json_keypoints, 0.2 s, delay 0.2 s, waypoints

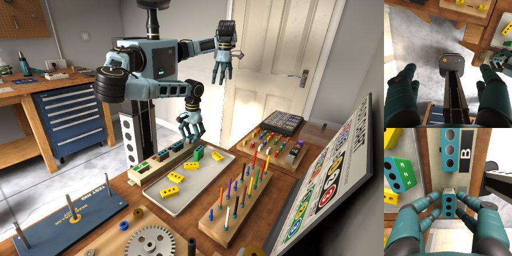R 378 -182 49, -1 1 -100, -99 17 1, 29, tips 19 -23 131, 19 23 131, -19 23 131, -19 -22 131. L 408 69 261, 0 0 -100, 0 -100 0, 112, tips 19 66 131, 19 -66 131, -19 -66 131, -19 66 131. Base. Camera 738 -850 482, -42 78 -46, 88 48 2
{"right": {"points": [379.4, -183.0, 169.1, 402.6, -186.6, 48.8, 353.9, -178.2, 49.4], "thumb": [18.6, -22.9, 131.1], "index": [18.6, 22.7, 131.0], "middle": [-18.6, 22.7, 130.8], "ring": [-18.6, -22.4, 130.9]}, "left": {"points": [407.9, 68.4, 381.5, 407.6, 2.8, 261.3, 407.6, 134.5, 261.6], "thumb": [18.5, 66.1, 131.0], "index": [18.6, -66.1, 131.0], "middle": [-18.6, -66.1, 131.0], "ring": [-18.6, 66.1, 131.0]}, "base": [0.0, 0.0, 0.000]}

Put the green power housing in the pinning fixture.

{"right": {"points": [424.9, -225.6, 220.2, 454.0, -228.5, 100.1, 394.9, -223.1, 100.3], "thumb": [18.6, -27.8, 131.1], "index": [18.6, 28.0, 130.9], "middle": [-18.6, 28.0, 130.8], "ring": [-18.6, -27.4, 130.9]}, "left": {"points": [407.5, 68.0, 381.8, 407.4, 2.3, 261.7, 407.4, 134.0, 261.8]}, "base": [0.5, 0.0, 0.000]}
